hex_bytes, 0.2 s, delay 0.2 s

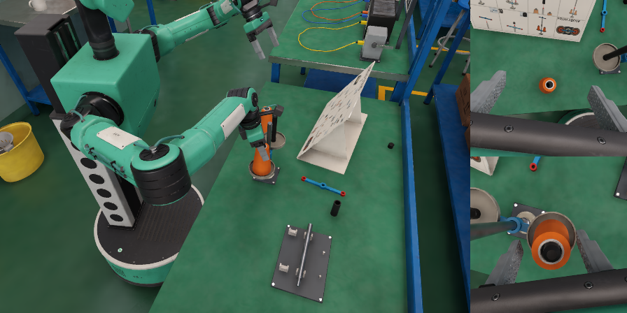R 75 717 743, 33 94 3, 10 -1 -99, 68. L 113 557 1115, 44 86 -27, -53 1 -85, 105. Base. Camera 921, -2 71 70, 100 2 0

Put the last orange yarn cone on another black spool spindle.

80189E6B27F98267FE6206CB8499AC8087B97E3324800800800
